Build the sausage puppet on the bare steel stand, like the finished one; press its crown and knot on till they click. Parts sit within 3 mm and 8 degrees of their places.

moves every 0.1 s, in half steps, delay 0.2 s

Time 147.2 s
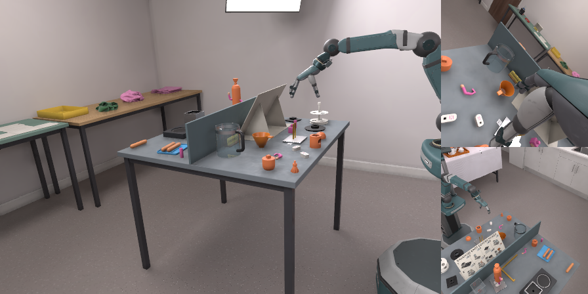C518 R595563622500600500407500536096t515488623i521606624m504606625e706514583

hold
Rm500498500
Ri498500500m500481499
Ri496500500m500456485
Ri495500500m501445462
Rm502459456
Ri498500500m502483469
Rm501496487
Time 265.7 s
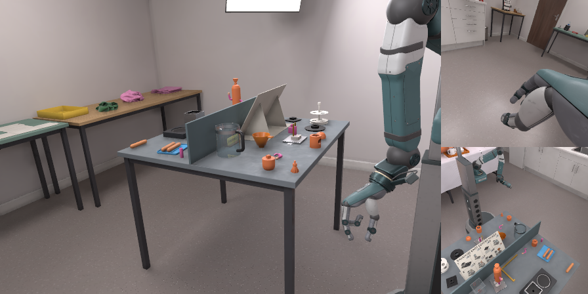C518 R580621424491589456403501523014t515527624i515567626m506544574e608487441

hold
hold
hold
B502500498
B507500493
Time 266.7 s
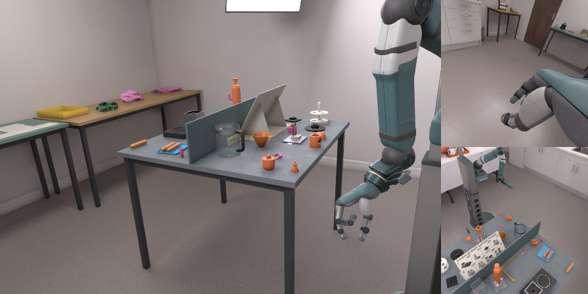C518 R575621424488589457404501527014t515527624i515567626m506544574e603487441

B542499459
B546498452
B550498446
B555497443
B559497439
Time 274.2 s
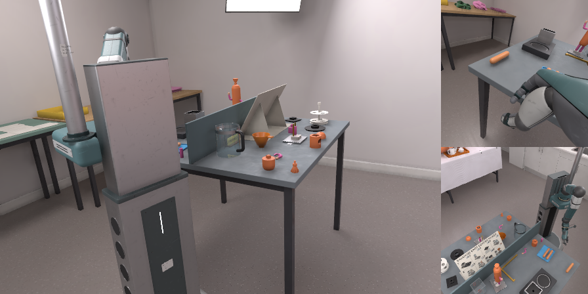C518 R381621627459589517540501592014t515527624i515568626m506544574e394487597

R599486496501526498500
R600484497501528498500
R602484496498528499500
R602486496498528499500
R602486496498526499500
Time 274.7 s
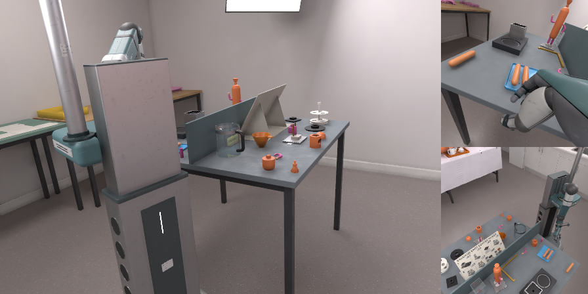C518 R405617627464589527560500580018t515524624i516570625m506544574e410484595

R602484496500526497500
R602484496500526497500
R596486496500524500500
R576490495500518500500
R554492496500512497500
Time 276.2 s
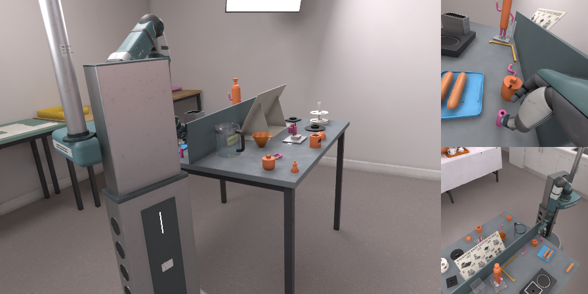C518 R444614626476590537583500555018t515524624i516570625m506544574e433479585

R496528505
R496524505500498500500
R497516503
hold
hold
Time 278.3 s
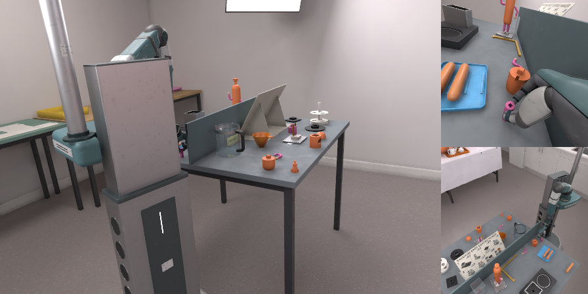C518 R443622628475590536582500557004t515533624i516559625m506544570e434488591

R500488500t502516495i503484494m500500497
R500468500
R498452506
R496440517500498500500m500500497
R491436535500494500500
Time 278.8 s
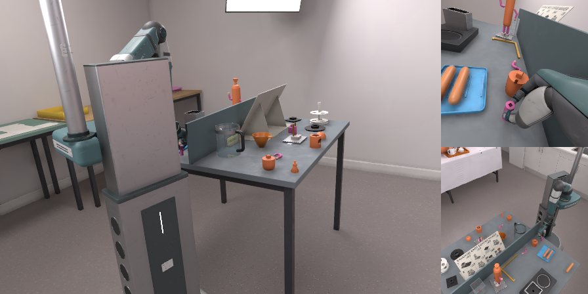C518 R443618628475590536582500557004t515533624i516560625m507544566e434485590

R484434555500492500500
R480432568500490500500
R478432571500490500500
R477432572499490502500
R478432574499490502500
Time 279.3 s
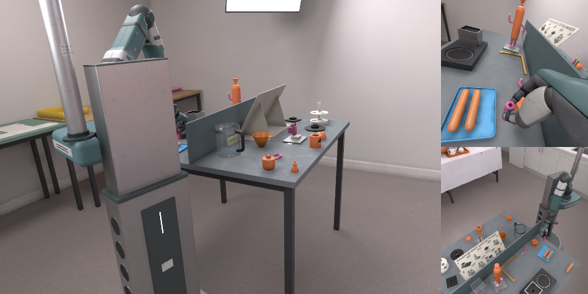C518 R439600641473590534578500562004t515533624i516560625m507544563e425470580

R479432572500490500500
R478434571500492500500
R478434571502492501500
R477432572502492501500
R478434571500492500500
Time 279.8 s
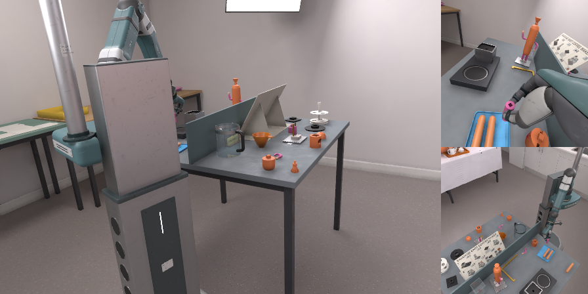C518 R433581661469590531573501569004t515533624i516560625m507544563e417463574

R479436569500492500500
R481444561
R485458545502496501500
R490474526
Rt503516495m500501499
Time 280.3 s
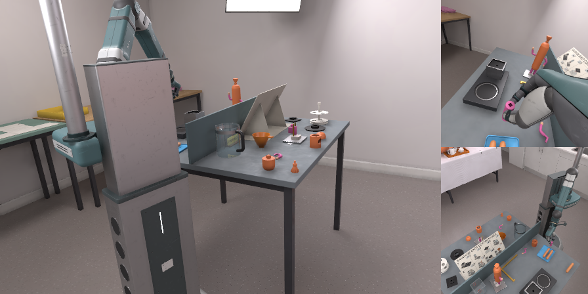C518 R428564679467590529568502573004t515533624i516560625m507544563e414462573

hold
hold
R500500500
B500500499
B499500494
B496500485
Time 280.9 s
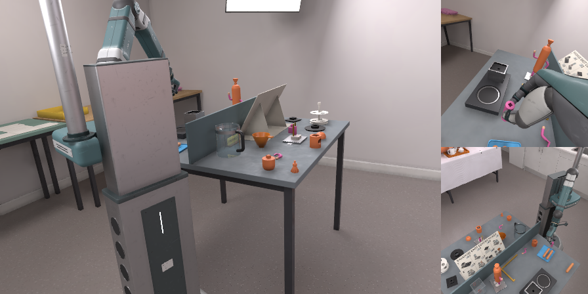C518 R427562681467590529568501574005t516533624i516560625m507545562e413462574

B493500474
B491500463
R503500500 B489500454
B486501446
R501500498 B484501438
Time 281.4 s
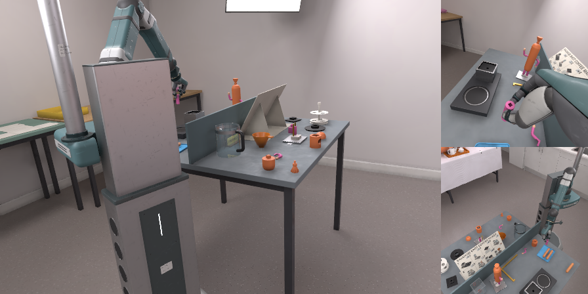C518 R441562677469590532573501568005t516533624i516560625m507545562e419462571

R503498497 B483501432
B483501428
R500500500500500500500 B482501425
B481501423
B480502422
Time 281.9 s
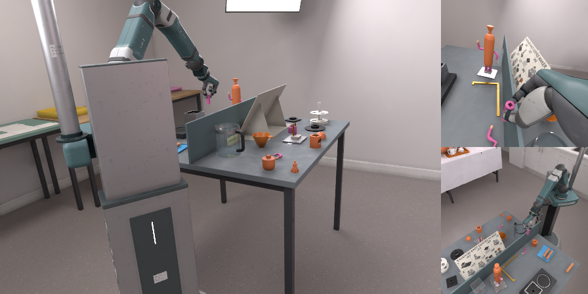C518 R485562658478590538587501549005t516533624i516560625m507545562e438462561

B481502422
B482501427
B483501432
B484501436
B485501442
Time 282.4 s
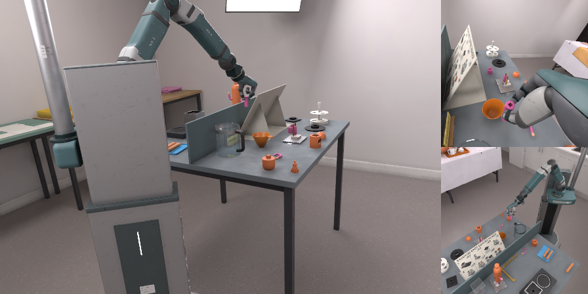C518 R530562622490590543598501521005t516533624i516560625m507545562e457462543

R500500500 B488501451
R499500502 B490501461
B493501470
R499500502 B495500481
B498500491
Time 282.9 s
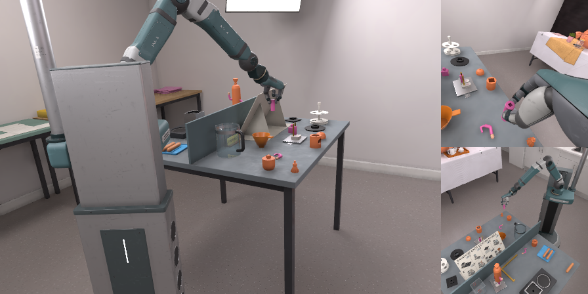C518 R555562590499590544600501500005t516533624i516560625m507545562e466462528

R499500502 B504500496
B515500494
B527500488
B537500482
B546499477
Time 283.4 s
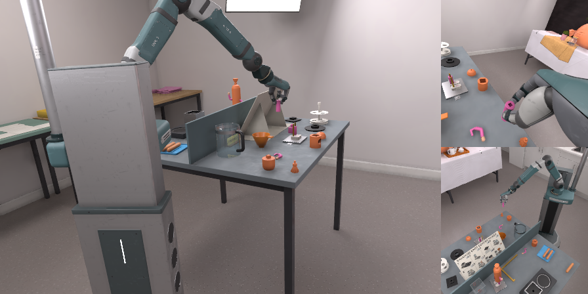C518 R558562586501590545600501497005t516533624i516560625m507545562e468462527

B554499474
B560499473
B563498472
B564498471
B563498474
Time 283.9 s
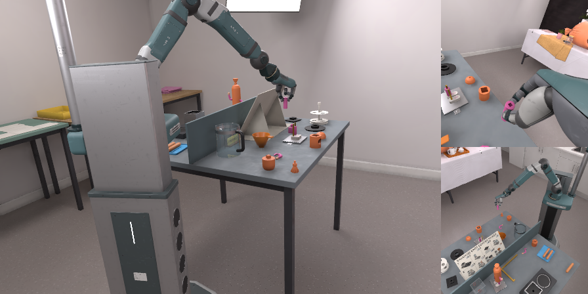C518 R570562601504590544599501488005t516533624i516560625m507545562e475462550

R501500498 B559499475
B553499477
B546499480
B537499484
R497498500 B526499489
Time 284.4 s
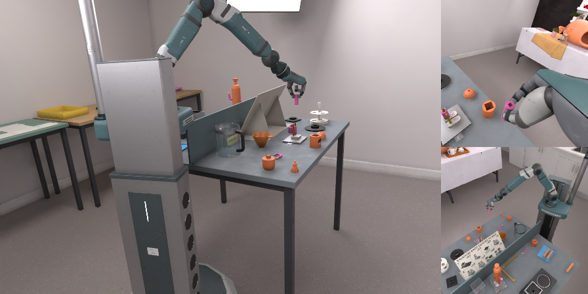C518 R586562619508590543598501478005t516533624i516560625m507545562e486462577

B514500494
hold
hold
hold
hold
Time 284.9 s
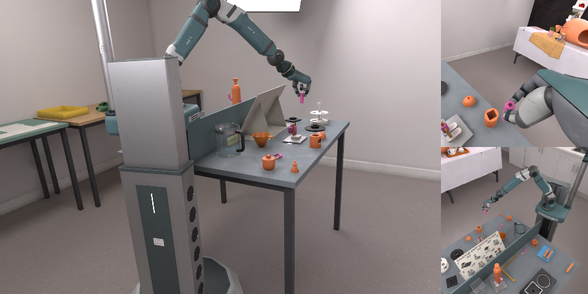C518 R593562624510590543597501475005t516533624i516560625m507545562e491462587

R501512520500496500500 B500500500
R501526538500494500500
R501542559500490500500
R501552575500486500500
R500556582500486500500
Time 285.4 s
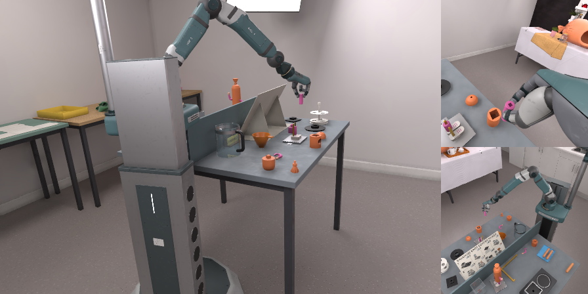C518 R592565628509590543597501477005t516533624i516560625m507545562e493464588

R500556582500486500500
R500556582500486500500
R500556582501488498500
R500558579501488498500
R499558571500490500500
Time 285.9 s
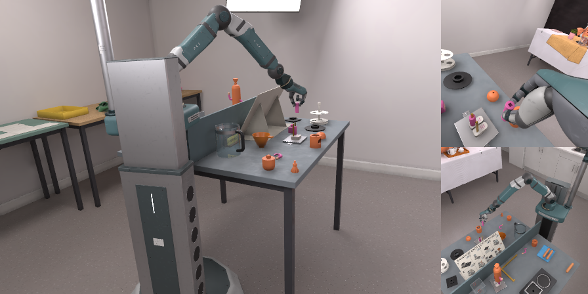C518 R592580650503590543599502490005t516533624i516560625m507545562e502475599

R499552544500494500500
R498542517
R499524504
hold
hold
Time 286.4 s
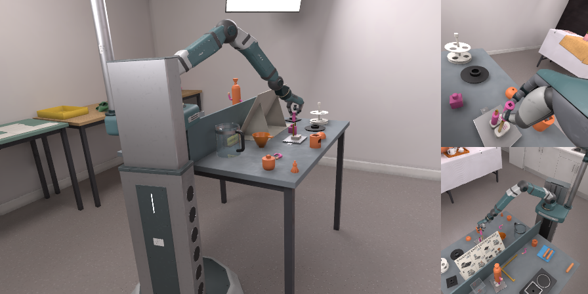C518 R592595664500590543600502497005t516533624i516560625m507545562e508488608

hold
R498506499
R496512499500500500500t503516495i502485495
R496512499
R500510500
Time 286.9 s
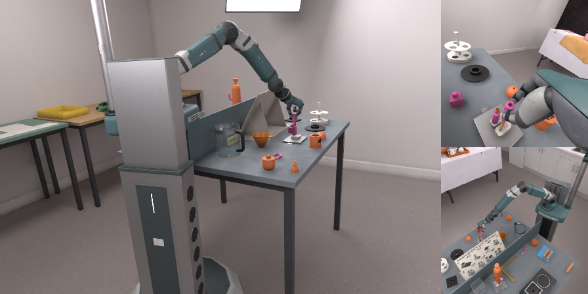C518 R592597664500590544600501497005t516533624i516560625m507545562e508489608

R500518500
R500526500
R500532500
R500538500
R500540500
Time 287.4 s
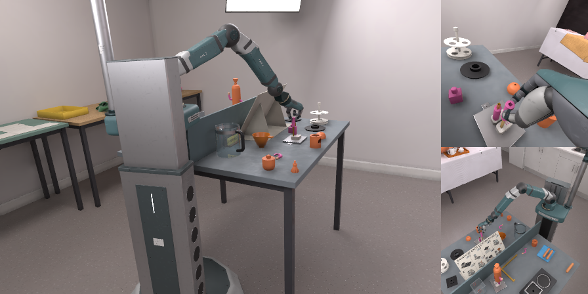C518 R592602664500590544600501497005t517533624i516560626m507545562e509492609

R500540500
R498536499
R500530500
R500522500
R500514500
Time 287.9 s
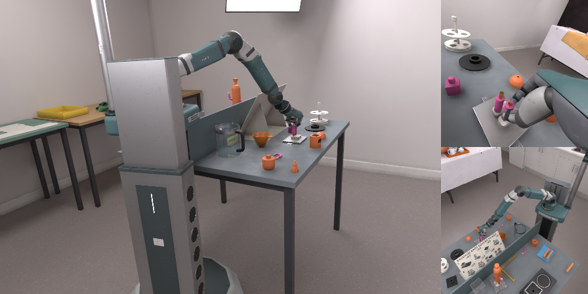C518 R592612664500590544600501498005t517533624i516560626m507545562e512499611

R500508500
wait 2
Rt501508498i501492498
Rt499500500i500499500
Rt500498500i500502500
Rt500496500i500504500
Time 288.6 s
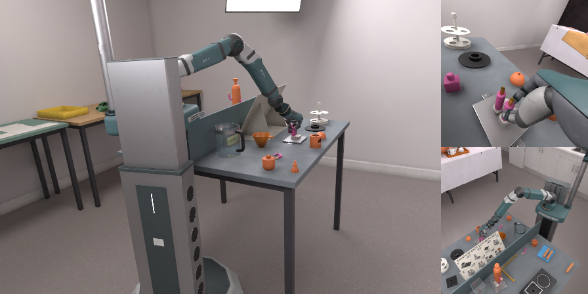C518 R592615664500590544600501497005t517533624i516560626m507545562e513501611

Rt500495500i500507500m500500502
Rt499495500m500497504
Rt499498500i499503500m500499505
Rm500500506
Rm500500503
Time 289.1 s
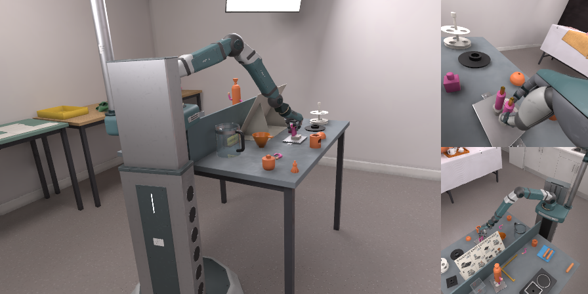C518 R592615664500590544600501497014t516527625i516567626m507544564e513502611

Rm500500502
Rm500500502
hold
Rm500500502
R500488497t499489500i500510500m500500502
R499470492t499477500i500522500m499500502
R494462479501504498500t500479500m499500502
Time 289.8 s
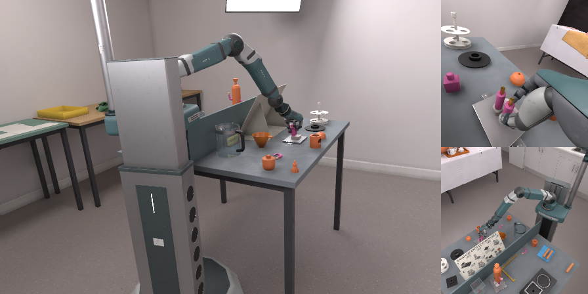C518 R592615664500590544600501497014t516526625i515568626m507543571e513502611

R487466460503508500500i500512499m500500502
R479482439504512498500
R469500420507514498500
R464510407507518498500
R461512405507520498500
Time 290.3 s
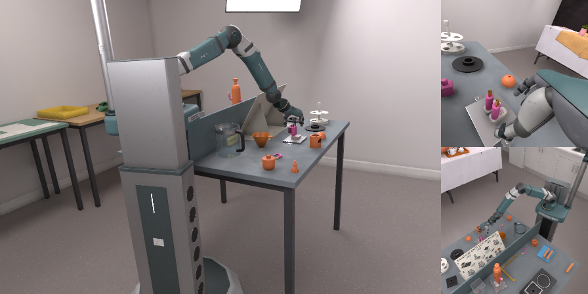C518 R589608656503589546600500492047t515504625i515589626m506543574e511492607

R458512405507520498500
R456512408507520498500
R451512410508520497500
R447514411508520497500
R446514413508520497500
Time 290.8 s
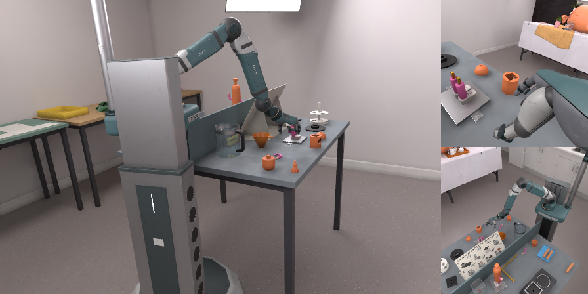C518 R578610630514585551597499474048t515503625i515590625m506543574e511486597

R446514416508520497500
R453512427505518497500
R465508446504514498500
R478506467503508500500
R491504486501504498500
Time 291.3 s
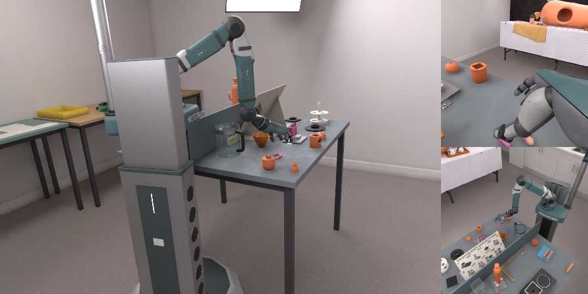C518 R565613608527580553590499456048t515503625i515590625m506543574e514486588

hold
hold
hold
R500494500
R500482500e498480499
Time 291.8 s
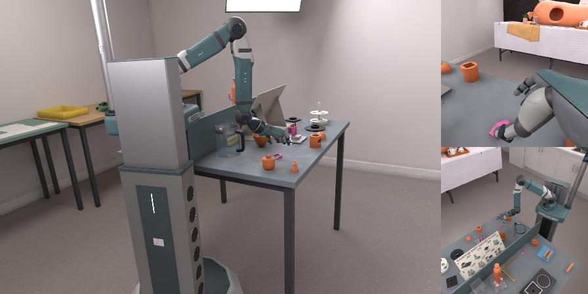C518 R562614603530579553588499453048t515503625i515590625m506543574e515487586

R500466500e500464500
R500454500e497454500
R500452500e496452499
R500456500e497454500
R500462500e502462501
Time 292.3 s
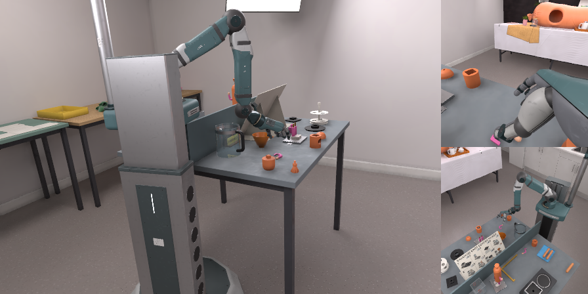C518 R562606603530579553588498453048t515503625i515590625m506543574e514480586

R502476501e509476502
hold
hold
hold
hold
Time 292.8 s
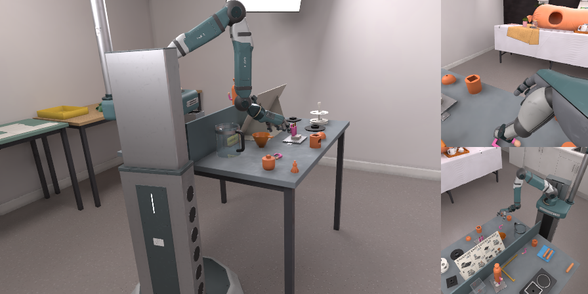C518 R562599604530579553588499453048t515503625i515590625m506543574e515472586

hold
R487508481501506498500
R473516461505512497500
R461524442510518495500
R451532428511524494500
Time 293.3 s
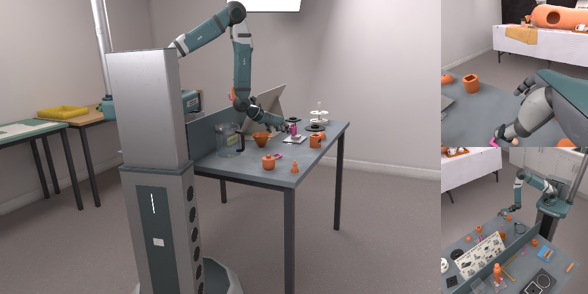C518 R560600601532578553587498450048t515503625i515590625m506543574e516473585

R446536421512528492500
R446536419511528491500
R446536421511530491500
R448534426511528491500
R459528440507524492500
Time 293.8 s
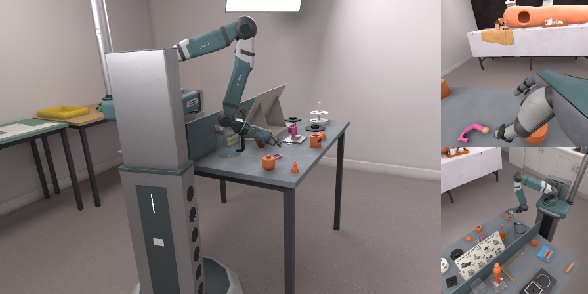C518 R547609581550570551572499431048t515503625i515590625m506543574e524488573

R473520458504516495500
R487510478503508497500
hold
hold
hold
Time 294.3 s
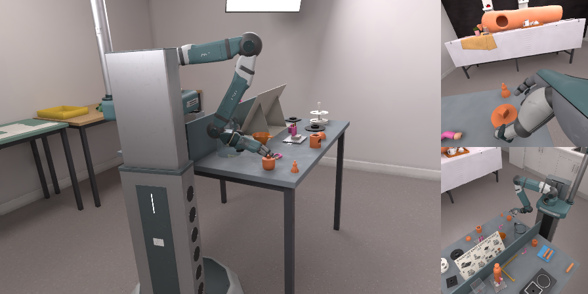C518 R540614569561564546560500420048t515503625i515590625m506543574e527503562

R506516502
R510532506500498500500
R513534509500496500500
R511530509
R509526508500498500500
R508524507499498502500
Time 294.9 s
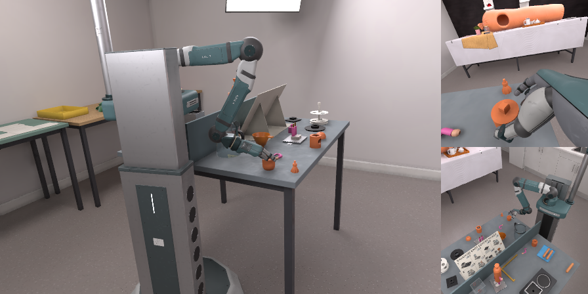C518 R542619570561564547561500421048t515503625i515590625m506543574e528508563

R505514504
R502504501500500500500
hold
hold
Rt500504500i500495500
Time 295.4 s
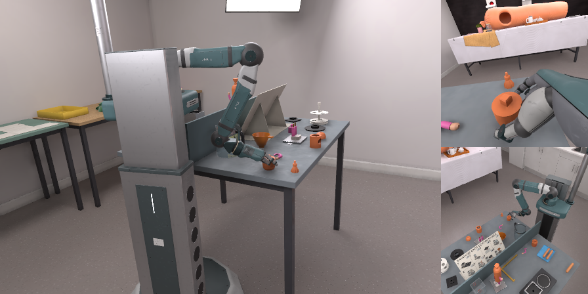C518 R543624572560565548563500422048t515503625i515590625m506543574e528512564

hold
Rt500504500i500495500
Rt500504500i500495500
Ri500495500
Rt500503500i500495500
Rt500503500i500495500
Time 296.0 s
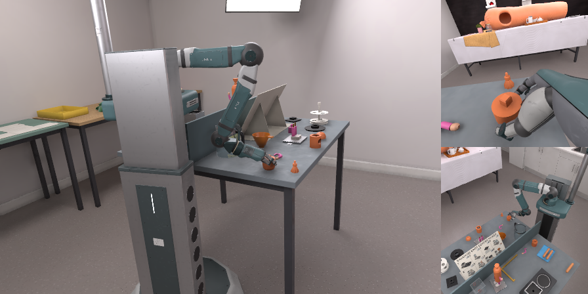C518 R543624572560564548563500422041t515508625i515583625m506543574e528512564

Rt500503500i500495500
Rt500499500i500499500
Rt501514499i502487498m500500499
Rt501529495i503473494m500500497
Rt503540490i505463488
Rm500500497
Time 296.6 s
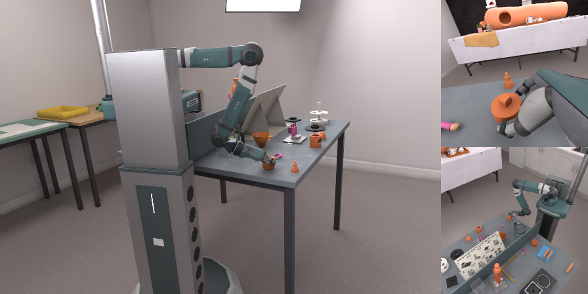C518 R543624572560564548563500422034t515512625i515577625m506543574e528512564

Rt504540488i503462486m500500497
Rm500500497
Rt507540489m500500497
hold
R500496500t503540488m500500497
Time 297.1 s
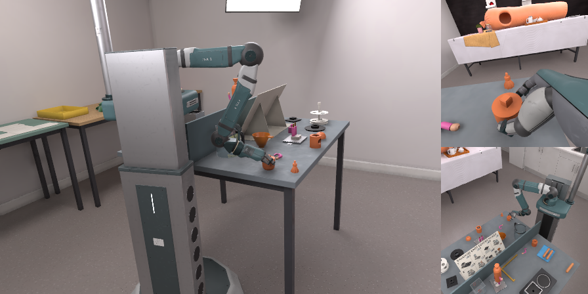C518 R543624572560564548563500422032t516513624i513576625m507544569e528512564

R500478500
R502458501500500503500m500500497
R507446501500498516500
R516440500499496531500
R524446500497494546500t501540489m500501499
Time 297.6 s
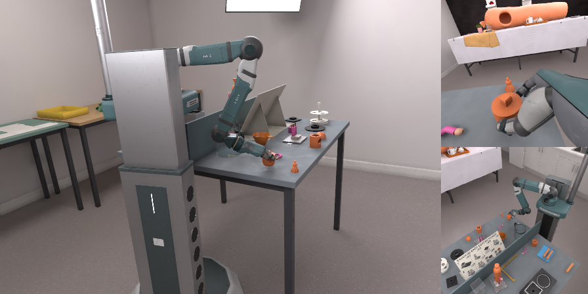C518 R544618572558566548563501422032t517513625i513576625m507544565e528506564

R528458501497492556500
R530462499498490560500
R530462499499490562500
R531462498501488562500
R533464499501488562500
